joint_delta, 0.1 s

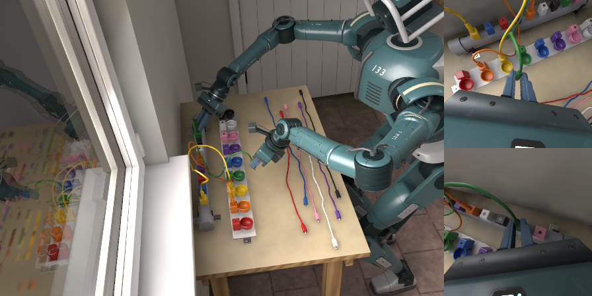R joints 87 32 -101 70 -99 33 15, 694 -139 89, 61 35 -71, 50 -87 0, 12. L joints 102 48 -107 113 -110 52 36, 523 136 131, 50 -28 -82, -58 -81 -8, 12. Torso joints 301. Base. Camera 604 1211 1182, 1 -74 -67, -99 9 -11

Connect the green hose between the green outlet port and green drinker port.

R501501500502500501501488 L457510515515381441601488
